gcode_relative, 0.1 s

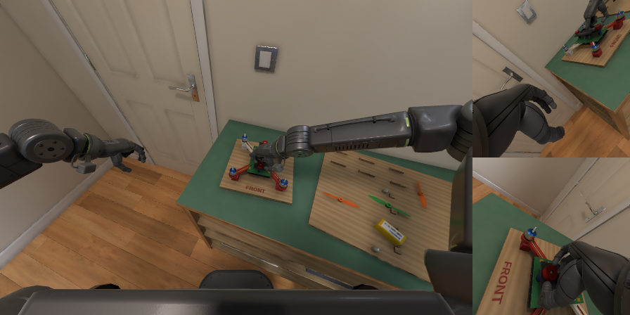R 482 -90 93, -1 -2 -100, 69 72 -2, 19, tips 13 17 90, 15 61 92, 5 37 60, -8 33 52, -18 33 48. L 429 316 172, 0 0 -100, -87 50 0, 32, tips 13 -17 104, 20 -62 105, 5 -62 105, -8 -34 55, -18 -32 50. Base. Head 0 50. Camera 130 1 561, 64 0 -77, 0 -100 0

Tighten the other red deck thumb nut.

T1 G91 G1 X0.8 Y0.6 Z0.2 A0.1 B-0.2 C6.9 S19.0
T1 M100 (index) -1.0 0.1 0.0
T2 G91 G1 X0.0 Y0.5 Z-0.1 A0.0 B0.0 C0.0 S32.4
